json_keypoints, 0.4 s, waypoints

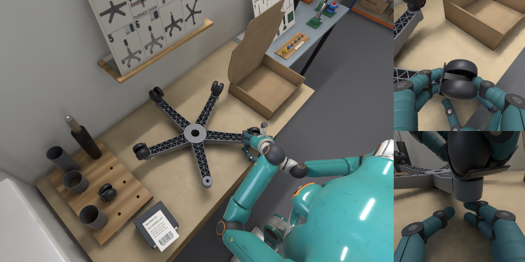R 428 -151 25, 97 22 -13, 22 -98 -1, 13, tips 0 -16 146, 12 15 147, -12 15 147. L 429 -171 110, 49 -52 -70, -74 -68 -1, 42, tips 0 28 144, 12 -31 147, -12 -31 146. Base. Camera 311 385 943, 31 -41 -86, -73 -68 6
{"right": {"points": [312.4, -177.2, 41.2, 424.9, -135.0, 25.4, 432.1, -167.6, 25.2], "thumb": [0.0, -15.8, 145.7], "index": [11.5, 14.9, 146.6], "middle": [-11.5, 14.5, 147.1]}, "left": {"points": [371.0, -108.6, 193.6, 406.4, -192.3, 109.3, 452.3, -150.1, 109.7], "thumb": [0.0, 28.0, 144.0], "index": [11.5, -31.4, 146.6], "middle": [-11.5, -31.4, 146.4]}, "base": [0.0, 0.0, 0.000]}

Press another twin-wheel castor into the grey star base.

{"right": {"points": [291.4, -180.3, 42.7, 404.2, -138.5, 28.4, 411.3, -170.6, 28.7], "thumb": [0.0, -15.9, 145.8], "index": [11.5, 14.0, 146.1], "middle": [-11.5, 14.0, 146.5]}, "left": {"points": [376.1, -103.7, 204.1, 414.7, -181.8, 118.2, 449.5, -149.7, 117.8], "thumb": [0.0, -5.8, 129.2], "index": [11.5, -0.2, 136.6], "middle": [-11.5, 0.1, 135.8]}, "base": [-0.1, 0.0, 0.001]}
